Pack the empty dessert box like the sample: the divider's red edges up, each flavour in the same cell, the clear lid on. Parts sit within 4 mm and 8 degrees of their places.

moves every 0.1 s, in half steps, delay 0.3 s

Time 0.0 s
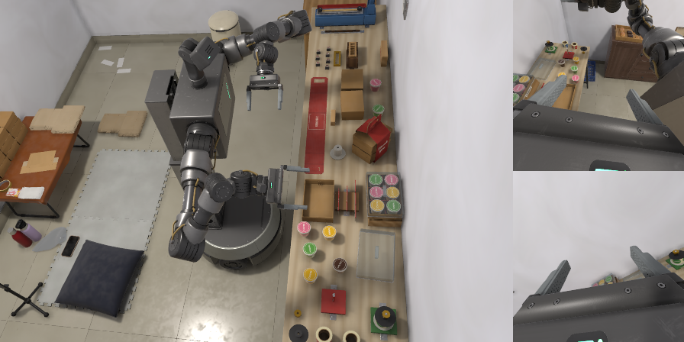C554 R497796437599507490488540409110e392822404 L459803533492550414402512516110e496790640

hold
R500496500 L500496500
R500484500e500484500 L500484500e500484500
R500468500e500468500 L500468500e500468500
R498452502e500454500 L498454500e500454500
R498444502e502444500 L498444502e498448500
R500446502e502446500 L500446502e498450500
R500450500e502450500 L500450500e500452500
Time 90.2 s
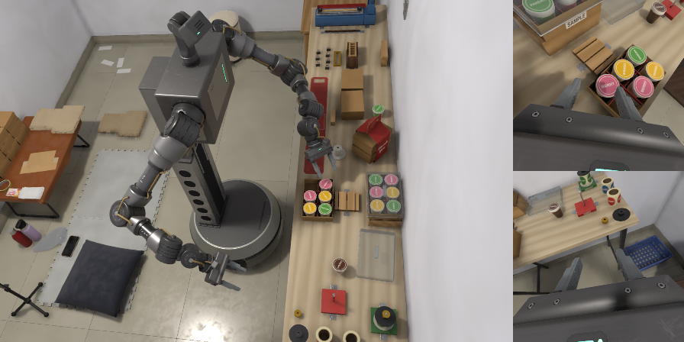C554 R431878393576561479473500404063e328834445 L520888519536571439414500450063e488841626

L531498619500470500500
L529500621500468500500
L531498623500468500500
L529498623500470500500
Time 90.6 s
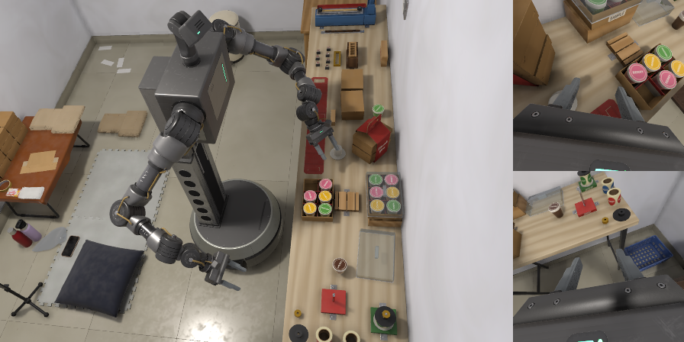C554 R431878393576561479473500404063e328834445 L526887543546571447425500434066e485841645

L531496623500468500503
L533498621500468500500
L537498621500468500500
L541498618500468500500
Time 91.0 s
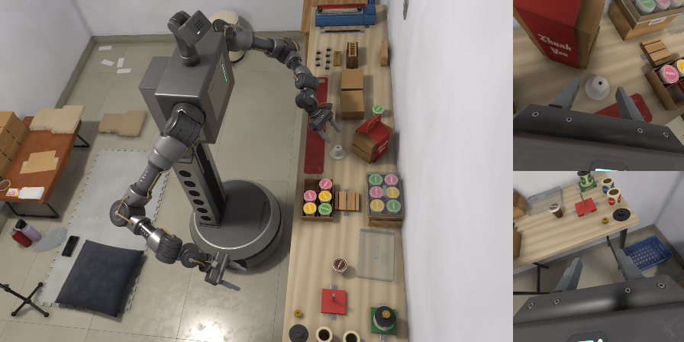C554 R431878393576561479473500404063e328834445 L531887567556571458440500420068e480839662

L545498616502470500500
L555498612502470500500
L564498607500470500500
L578498593500472500500
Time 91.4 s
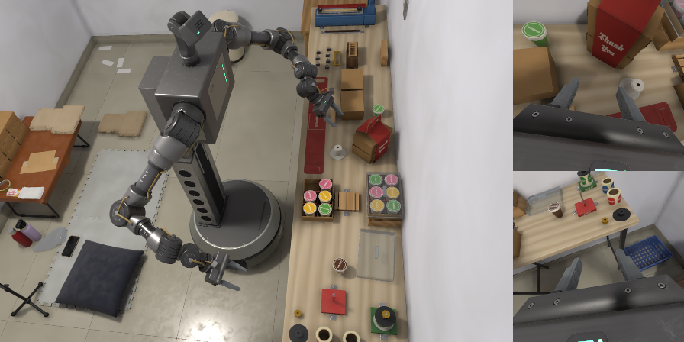C554 R431878393576561479473500404063e328834445 L539886590564571471458500409069e475835675

L591498578500472498503
L606498550500474498500
L615502521500476500500
L618506499500484500500
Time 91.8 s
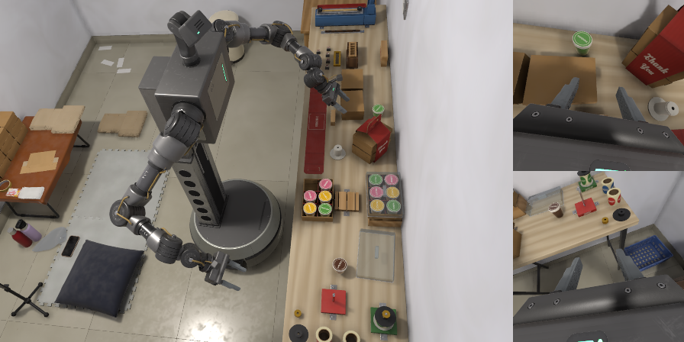C554 R431878393576561479473500404063e328834445 L553886609569571484477500403069e474831679

L614512489502490500500
L590522488
L562528491
L530524495
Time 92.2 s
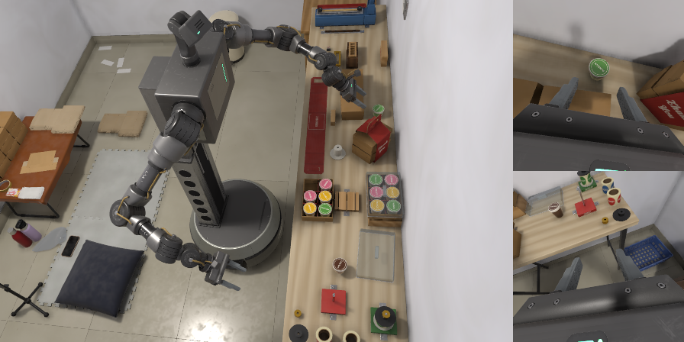C554 R431878393576561479473500404063e328834445 L576887612570571492489500401072e484830667

L512510498
L500502498
hold
hold
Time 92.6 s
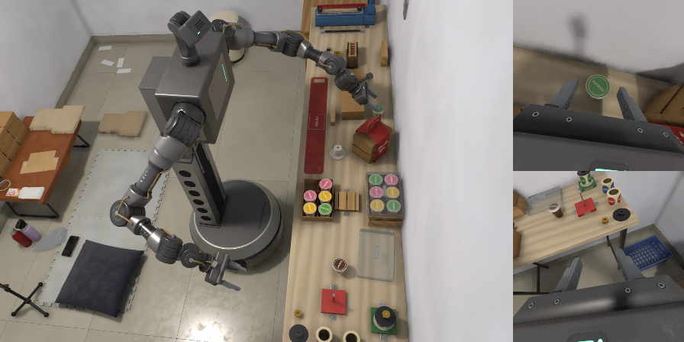C554 R431878393576561479473500404063e328834445 L584891611570571493489501401072e487830660

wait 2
L506512498498498500496
L514526495
L518534495
L520534495
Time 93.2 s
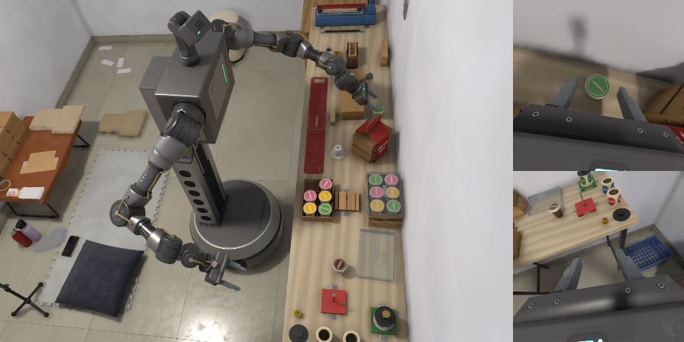C554 R431878393576561479473500404063e328834445 L584892611570571493490500401072e488831659

L518528495500500500496
L514522499
L506512500500500500496
hold
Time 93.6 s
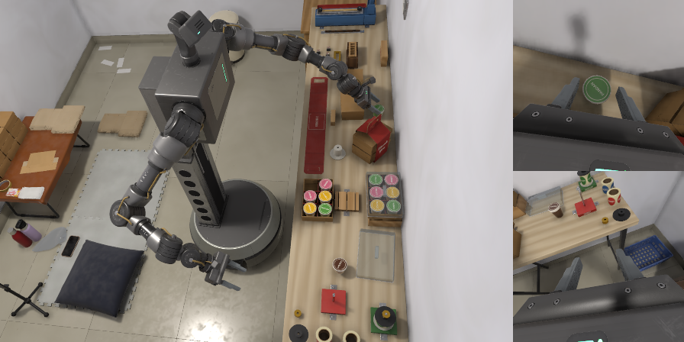C554 R431878393576561479473500404063e328834445 L588898610570571493490500400064e489832653

hold
L500500500500500500496
hold
L500498500500500500496
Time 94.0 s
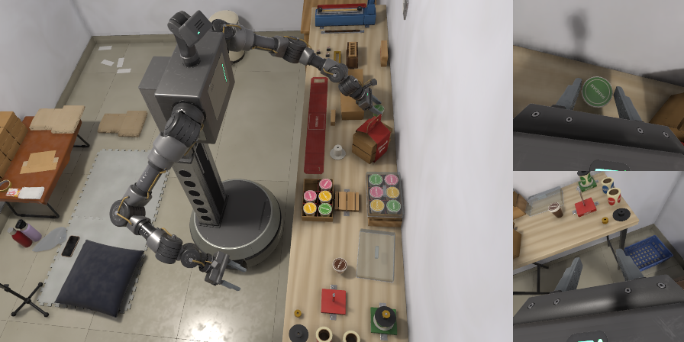C554 R431878393576561479473500404063e328834445 L589900610570571493490500400060e489833651

hold
hold
L500500500500500500496
hold
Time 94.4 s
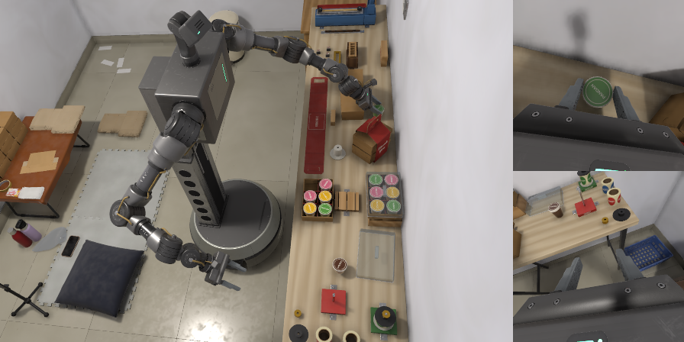C554 R431878393576561479473500404063e328834445 L589900610570571493490500400054e489833651

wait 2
L500484500
L498466500
L496440500
L488422498500502500500
L474406491498506500500
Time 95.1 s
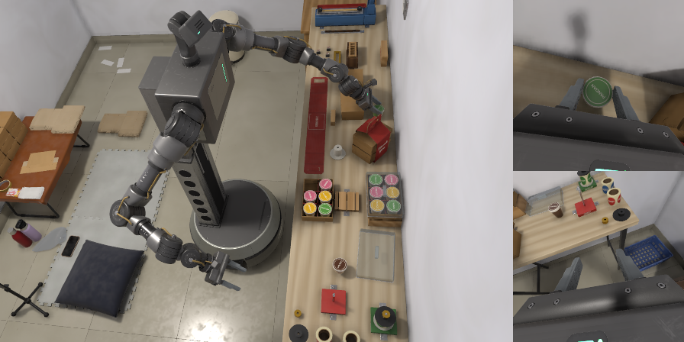C554 R431878393576561479473500404063e328834445 L589898610570571493490500400053e490832652

L453404486500512500500
L427420477500514500500
L409442470500516500500
L392470462500518500500
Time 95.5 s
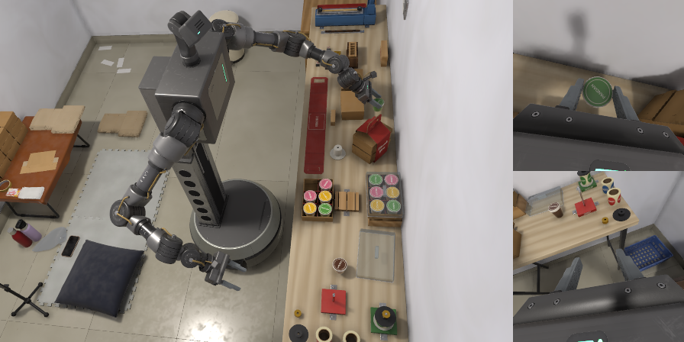C554 R431878393576561479473500404063e328834445 L585883609570571491488499401053e489826661

L390490458500518500500
L392506448500520502500
L397510438500520502500
L403514424500520502500
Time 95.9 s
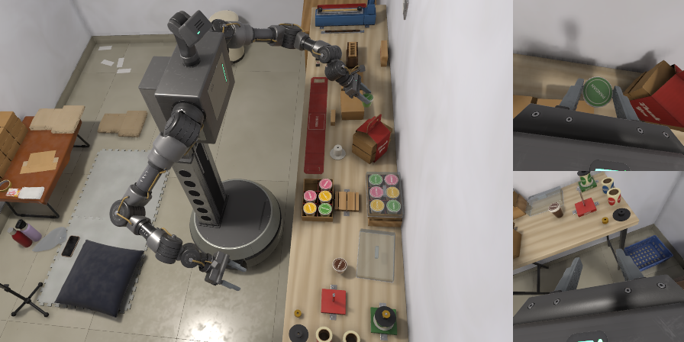C554 R431878393576561479473500404063e328834445 L567873602569570484477500403053e484826670

L410514414500520500500
L418514407500522500500
L422514403500522500500
L430512401500520500500
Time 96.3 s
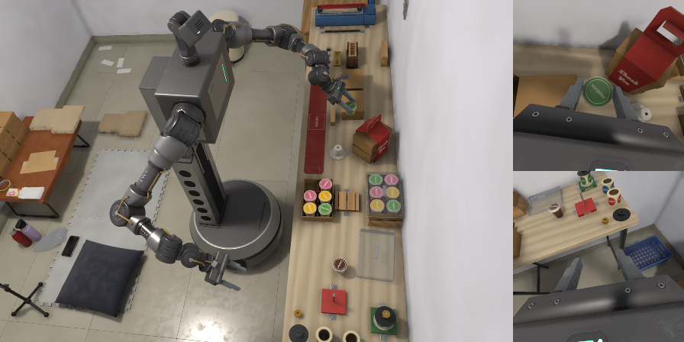C554 R431878393576561479473500404063e328834445 L550874592567571476466500406053e482830670

L432512397500522500500
L438512396500522500500
L440514394500522502500
L442514392498520502500
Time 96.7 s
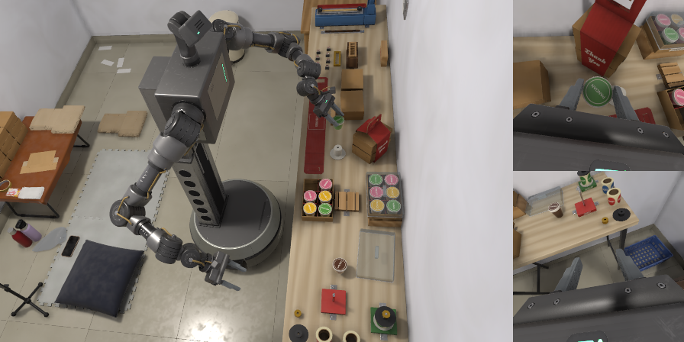C554 R431878393576561479473500404063e328834445 L535877573563571467453500412053e483835661

L446514392500520500500
L446512392500520500500
L448512392500518500500e497520418
L445512390498518500500e495518416
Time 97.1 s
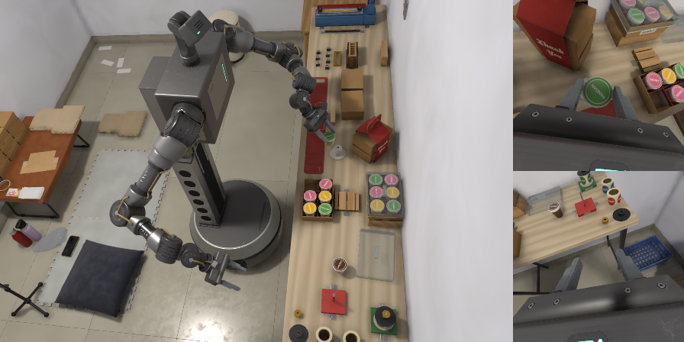C554 R431878393576561479473500404063e328834445 L524879552557571458441500419053e485840647

L446514392498518500500
L446512392500516500500
L448512396500516500500
L454510410500512500500
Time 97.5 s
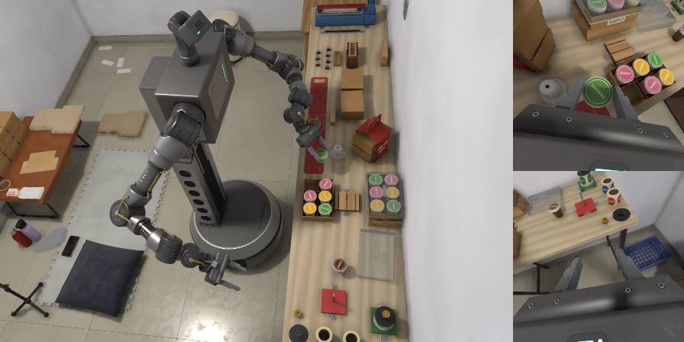C554 R431878393576561479473500404063e328834445 L512882528551571451430500428053e485845627

L465508433500510500500
L480502463
L494500488
hold
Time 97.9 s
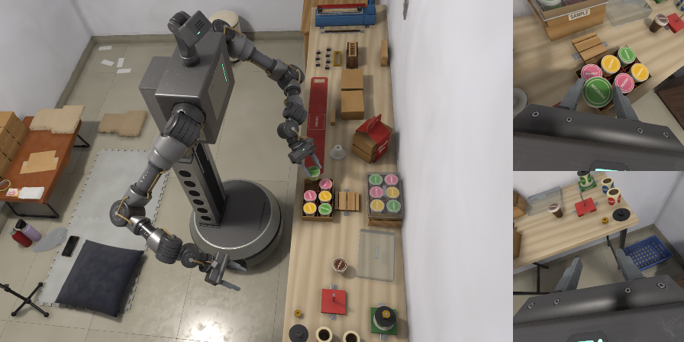C554 R431878393576561479473500404063e328834445 L503885509546571446424500435053e484844612

L500500502
hold
hold
hold
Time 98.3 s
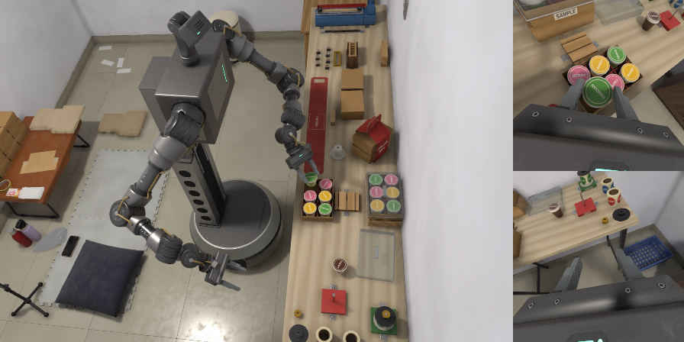C554 R431878393576561479473500404063e328834445 L502885506545571446423500436053e484844610

hold
L498510502
L498524504
L498540504
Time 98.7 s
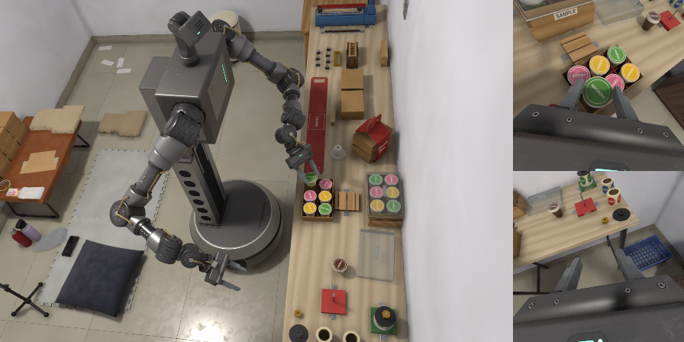C554 R431878393576561479473500404063e328834445 L502885506545571446423500436053e484844610

L498548502
L498548502
L500540502
L500530502
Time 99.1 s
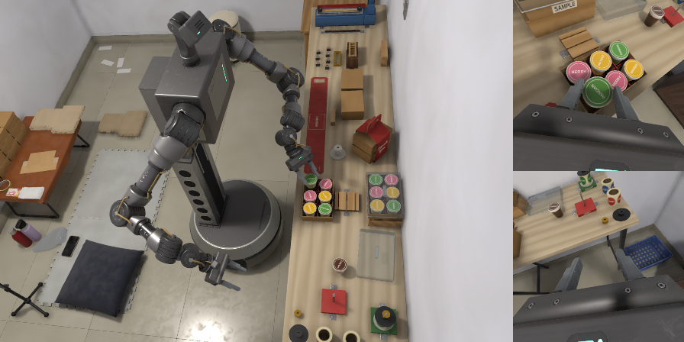C554 R431878393576561479473500404063e328834445 L501892506545571446423500436053e484844611

L500522500
L500512500
hold
hold
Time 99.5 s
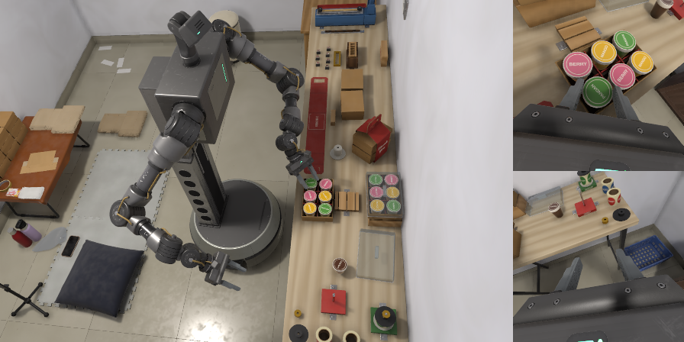C554 R431878393576561479473500404063e328834445 L501899506545571446423500436053e483845611

L500500502500500500510
hold
hold
L500500500
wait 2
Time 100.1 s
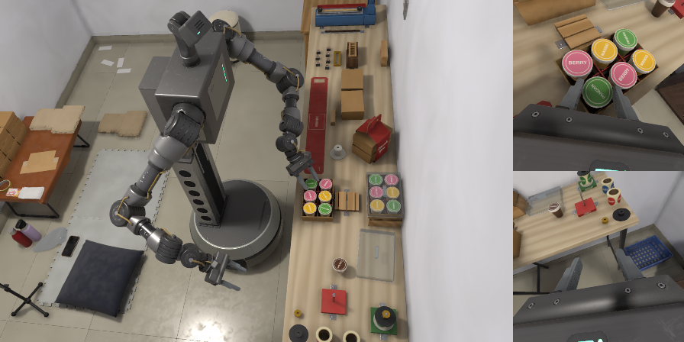C554 R431878393576561479473500404063e328834445 L501899506545571446423500436060e483845611

R524502507 L500484502
R553506514 L500468506
R585508521500498498500 L505450528498500498500
R605510526 L512444554494500494500
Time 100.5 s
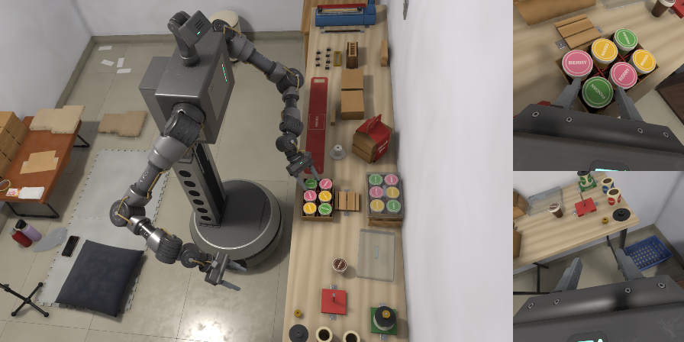C554 R432878394576561479473500404063e329834445 L501898506545571446423500436063e484845611

R617510529 L517446583490502492500e520486601
R619510531498498500503 L520456603488504491500e517480625
R617510531498496500500 L521468617486504489500
R617510531500496498500e595540480 L521474617486504489500
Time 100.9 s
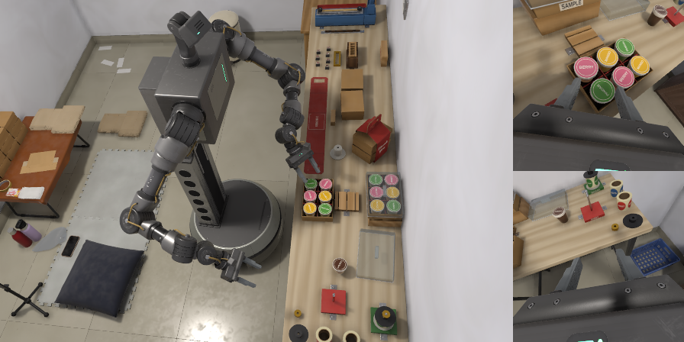C554 R451881398577560479474500403063e341841439 L503888515547568443423500437063e487843622

R615512529e600542490 L518482599490504492500
R615512527500498498500e602540496 L515486575492502494500
R615512527e604534500 L510492542
R615514527500498498500e606532504 L503498516498500498500
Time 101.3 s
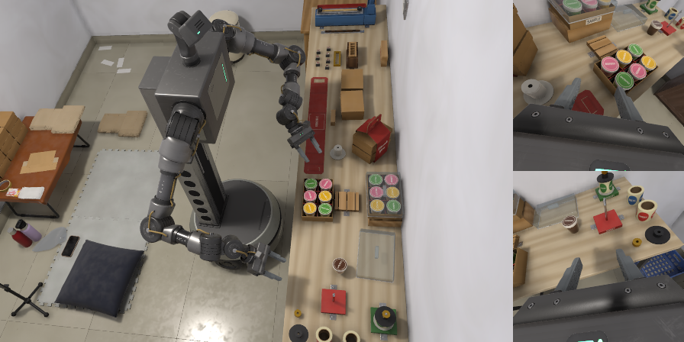C554 R474883405578560481476500403063e359848435 L506883537549559436421500439063e487838648

R615514529e609530512
R617514529500498498500e609526516
R617512529e609520520
R615512529500498498500e609514524
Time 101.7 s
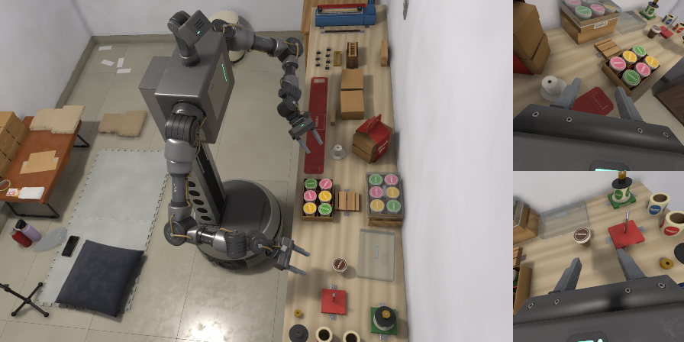C554 R497886410578559481477500403066e380855436 L507882542550557435421500439063e485837654

R615512529500498498500e611508527
R615512529e609500530
R617512529500498500500e611494531
R615514529500498500500e611486533
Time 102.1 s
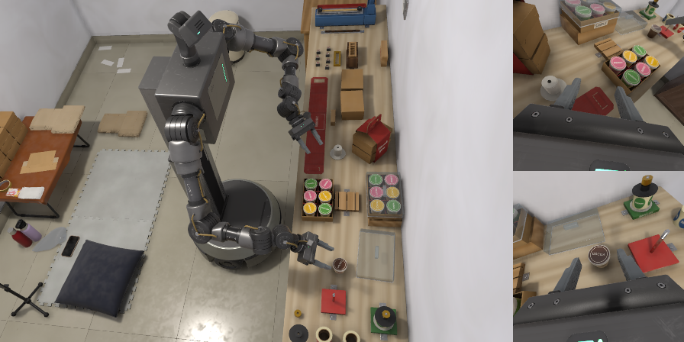C554 R519888416579558483478500402066e402858440 L507882542550557435421500439063e485837654

R617514529500496498500e614478535
R611514529500498498503
R595510526500498498500
R571508519
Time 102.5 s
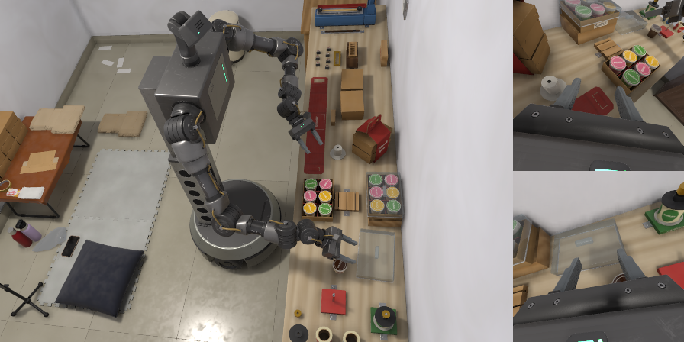C554 R543891422580558484480500402066e424855447 L507882542550557435421500439063e485837654

R540506510
hold
hold
hold
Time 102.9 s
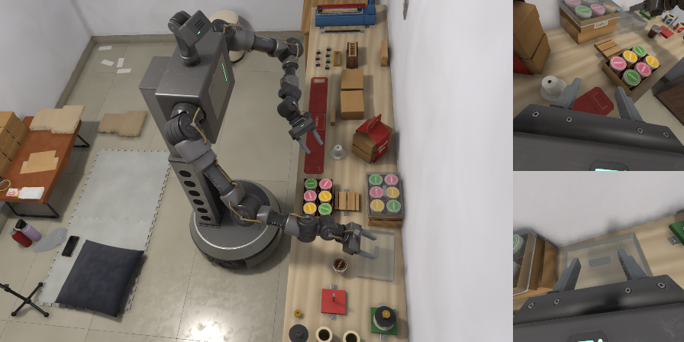C554 R558892426580557485481500402069e439849452 L507882542550557435421500439063e485837654

hold
hold
hold
R506508498500500500493
R512518498
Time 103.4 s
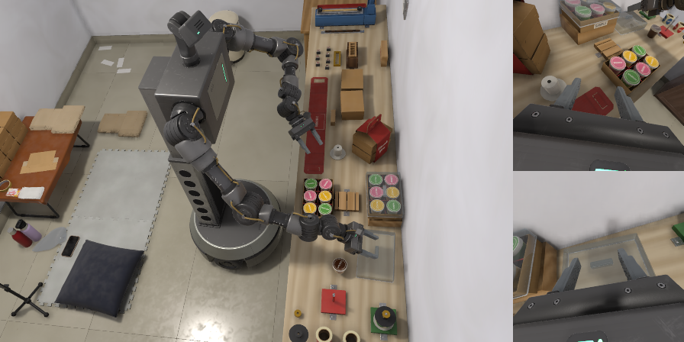C554 R558892426580557485481500402069e440849452 L507882542550557435421500439063e485837654

R516526497e524482501
R514532499498500500493e524480499
R508532498498500500492
R502528498
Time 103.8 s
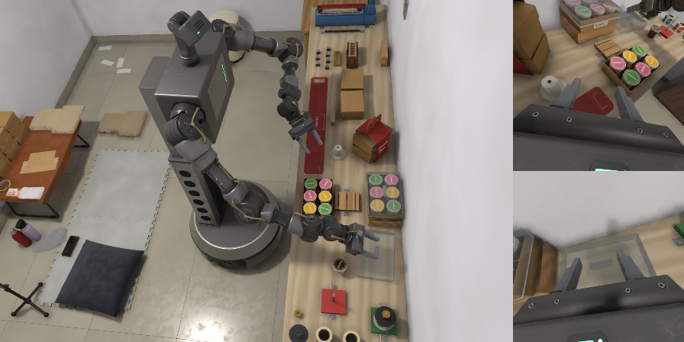C554 R560895426580557485481500402062e443847453 L507882542550557435421500439063e485837654

R498516500
R498506500
hold
R500500500500500500493
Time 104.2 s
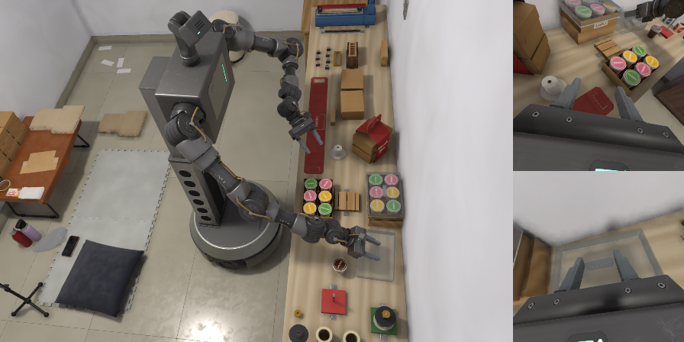C554 R561901425580557484481499402054e446845453 L507882542550557435421500439063e485837654

hold
R500500502500500500493
hold
R500500500500500500493
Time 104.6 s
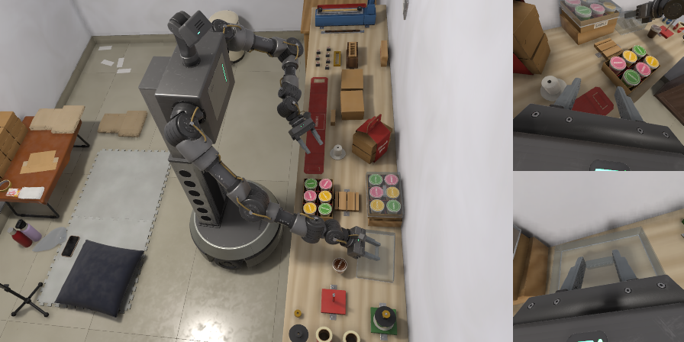C554 R561901426580557484481499402049e446845453 L507882542550557435421500439063e485837654

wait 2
R500486500
R498468500
R488444500
R474432501
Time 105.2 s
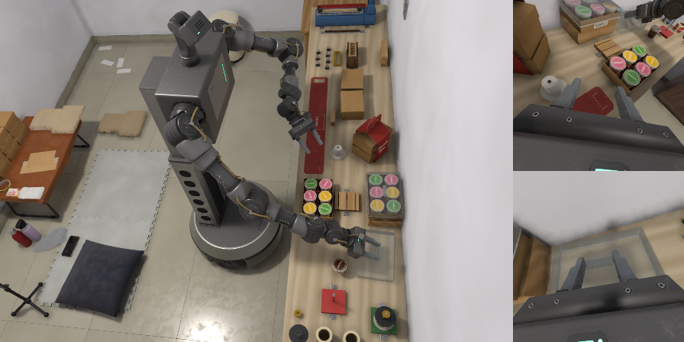C554 R561900426580557484481499402049e445845453 L507882542550557435421500439063e485837654

R444432506
R418442509e404536464
R396462512e391540468
R389480515500496500500e389534475
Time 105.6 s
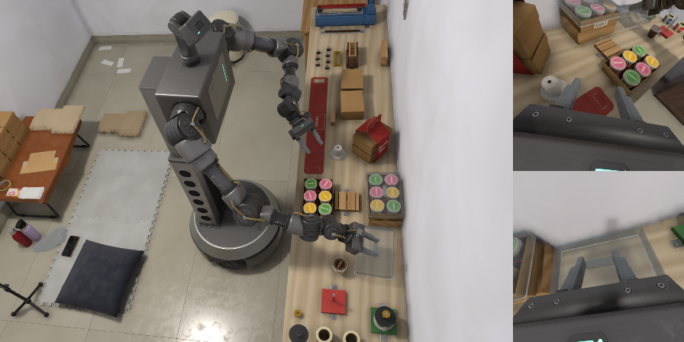C554 R556889426580557484481499402049e436848447 L507882542550557435421500439063e485837654

R389494527
R396500542500496500500
R407504564500496500500
R419504581500496500500e418528513
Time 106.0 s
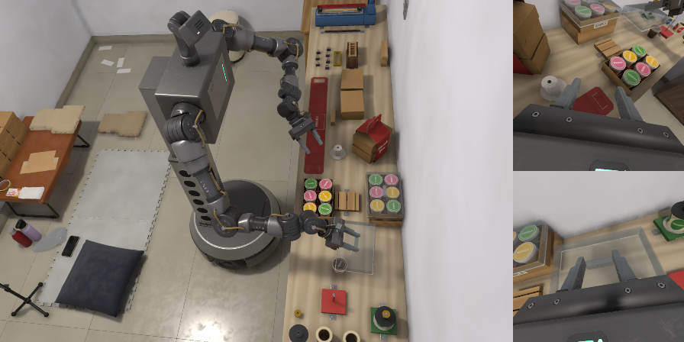C554 R535883429581557485482499402049e415855442 L507882542550557435421500439063e485837654

R438502597502496500500e439532529
R452504606502494500500e456532538
R467504611
R475504613500496500500
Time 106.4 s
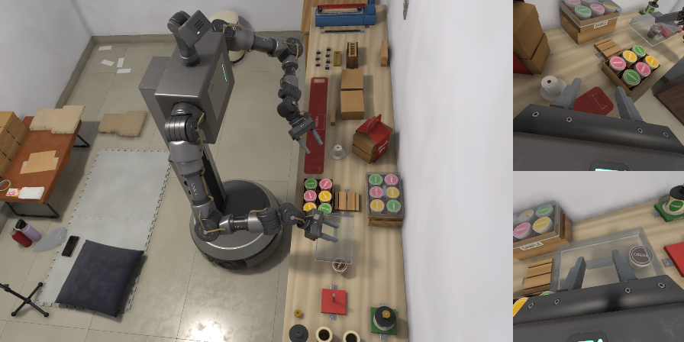C554 R519883443581557487485499401049e399860443 L507882542550557435421500439063e485837654

R481502615500496500500
R483502615500494498500e491536566
R483504617
R483506613500496500500e501528564
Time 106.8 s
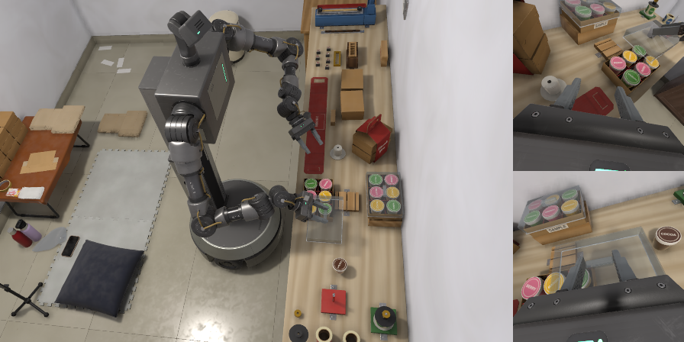C554 R512884465581558490488499401049e394866452 L507882542550557435421500439063e485837654

R486508595e511514536
R491512568e517504515
R495510536e512502506
R498506512
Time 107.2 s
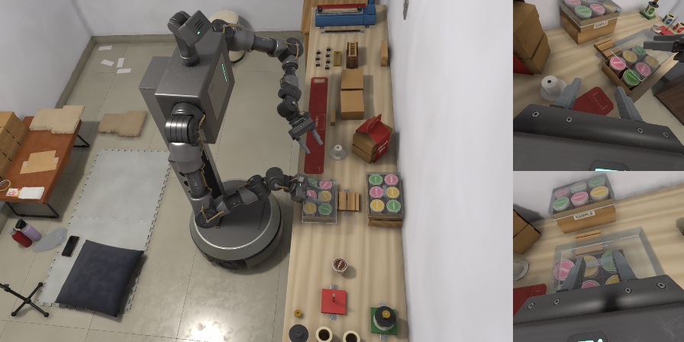C554 R509885487581557492491499400049e394872464 L507882542550557435421500439063e485837654

hold
hold
hold
hold
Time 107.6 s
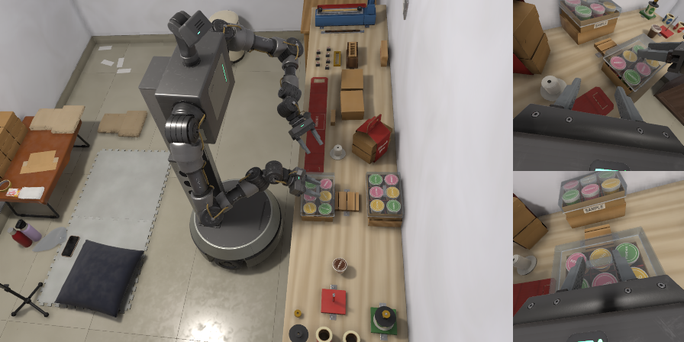C554 R508887491582557492491500400049e396872465 L507882542550557435421500439063e485837654

hold
R500502500
R502506500502498502500
R504510498502498504500e507492484
R506510496502500506500e511492480
R504512496502500506500e511492482
R502512498e507492484
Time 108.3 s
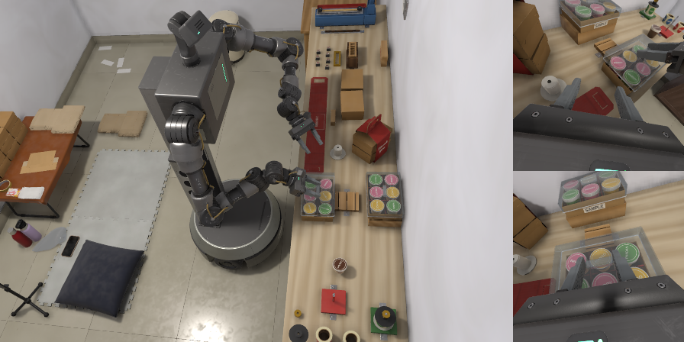C554 R509887491581558493491500400049e396871463 L507882542550557435421500439063e485837654

R500512498502500502500e503492484
R496508502e502496490
R492504506e500500498
R494502508e500500502
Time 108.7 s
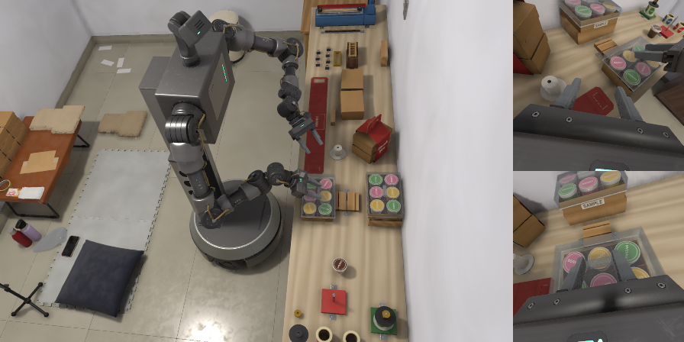C554 R509890491579561494491501400049e398870460 L507882542550557435421500439063e485837654

R496506506496500496500e502498498
R498510504494500494500e502496494
R498512502e502496492
R500512500e502496492
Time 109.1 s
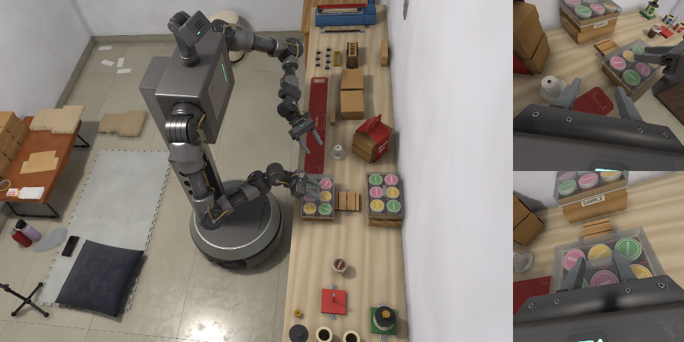C554 R508891491579561494491501400049e398870460 L507882542550557435421500439063e485837654

R500512500e502498492
R500514498e502498494
R500512498e500496494
Re500496496
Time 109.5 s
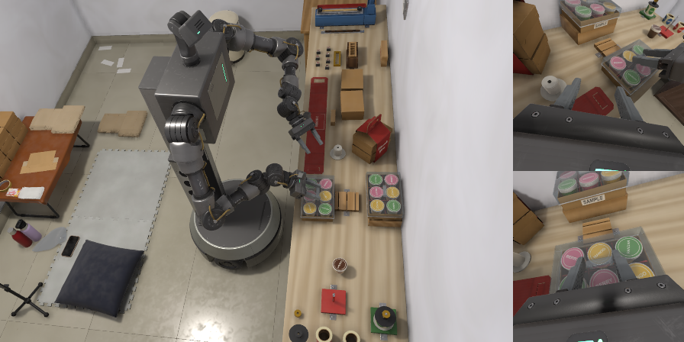C554 R508893492581558492491499400049e398869458 L507882542550557435421500439063e485837654

R500504500
hold
R500502500
hold
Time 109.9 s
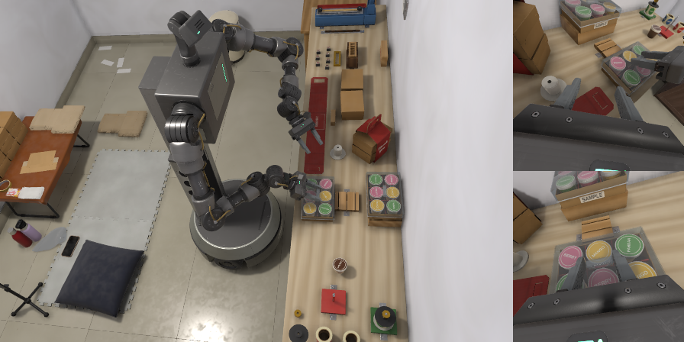C554 R508895491581558492491499400049e398868457 L507882542550557435421500439063e485837654

R500502500500500500515
hold
hold
hold
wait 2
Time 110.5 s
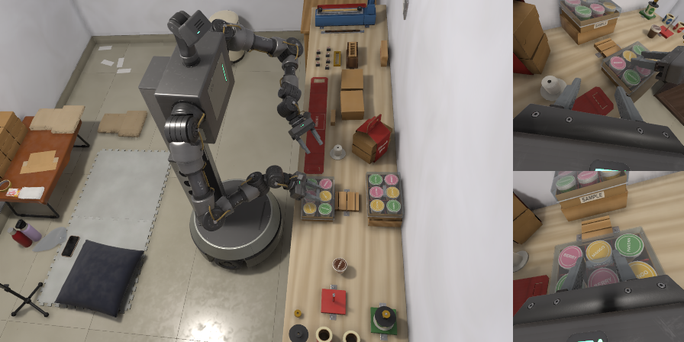C554 R508895491581558492491499400049e398868458 L507882542550557435421500439063e485837654

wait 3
R500486500
R502470494
R503458472500504500500
R504454446500510500500
